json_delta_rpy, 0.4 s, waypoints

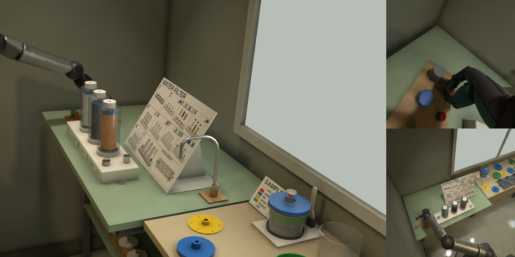R 703 318 30, 3 0 -100, 99 -10 3, 9, tips 15 32 125, 24 55 126, 7 57 126, -10 40 66, -21 39 59. Base. Camera 90 -1597 744, 46 82 -35, 89 -46 8

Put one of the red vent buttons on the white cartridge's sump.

{"arm": {"position": {"x": -0.1, "y": -0.9, "z": 9.7}, "grip": 0.00, "thumb": {"thumb_x": 1.2, "thumb_y": 11.1, "thumb_z": -3.3}, "index": {"index_x": -1.4, "index_y": -5.0, "index_z": -2.7}, "middle": {"middle_x": -1.1, "middle_y": -4.3, "middle_z": -2.3}, "ring": {"ring_x": 0.1, "ring_y": -0.1, "ring_z": -5.2}, "little": {"little_x": 1.4, "little_y": 0.0, "little_z": -4.1}}, "base": {"forward": -0.1, "left": 0.0, "turn_left": 0.0}}
